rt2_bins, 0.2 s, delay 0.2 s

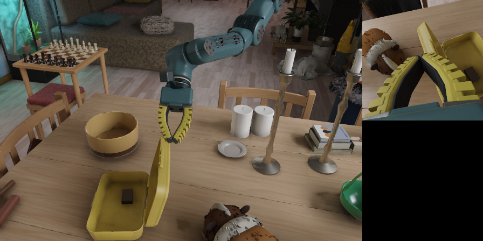R 458 -129 214, 79 13 -59, 16 -99 0, 0. Base. Camera 998 40 632, -81 -22 -54, -27 96 1

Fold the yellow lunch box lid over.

0 126 135 106 129 128 126 255 128 128 128
